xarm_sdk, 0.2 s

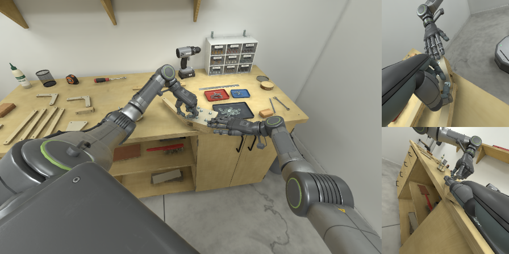R 682 244 910, -4 38 -92, -10 92 38, 28, tips 66 123 89, 30 164 123, 5 173 130, -20 166 123, -47 145 104. L 654 465 962, -1 1 -100, -30 95 1, 9, tips 21 -36 128, 21 -74 130, 8 -53 80, -12 -49 70, -26 -48 63. Camera 123 52 1544, 58 42 -70, 59 -81 0
right.set_servo_cartesian([681.8, 243.7, 909.9, 157.5, 0.2, -174.1])
right.set_gripper_position(206)
right.move_thumb(66.3, 123.2, 89.0)
right.move_index(30.0, 164.2, 123.2)
right.move_middle(4.8, 173.1, 130.3)
right.move_ring(-19.8, 165.9, 122.9)
right.move_little(-47.1, 144.7, 103.7)
left.set_servo_cartesian([654.1, 465.1, 961.7, 179.4, -0.2, -162.6])
left.set_gripper_position(66)
left.move_thumb(21.1, -36.5, 127.8)
left.move_index(21.1, -73.6, 129.8)
left.move_middle(7.9, -52.8, 79.8)
left.move_ring(-11.7, -49.1, 70.0)
left.move_little(-26.1, -48.2, 63.0)

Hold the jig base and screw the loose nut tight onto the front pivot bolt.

right.set_servo_cartesian([681.1, 243.3, 906.4, 158.9, -0.1, -174.1])
right.set_gripper_position(94)
right.move_thumb(66.4, 123.1, 89.1)
right.move_index(30.3, 165.0, 122.3)
right.move_middle(3.8, 162.1, 139.3)
right.move_ring(-19.5, 165.6, 122.9)
right.move_little(-47.2, 145.0, 103.9)
left.set_servo_cartesian([653.8, 466.3, 961.2, 179.9, -0.2, -138.6])
left.set_gripper_position(67)
left.move_thumb(21.2, -36.9, 127.8)
left.move_index(21.1, -74.5, 129.8)
left.move_middle(6.9, -52.8, 86.8)
left.move_ring(-11.7, -48.1, 73.0)
left.move_little(-25.5, -47.0, 67.3)
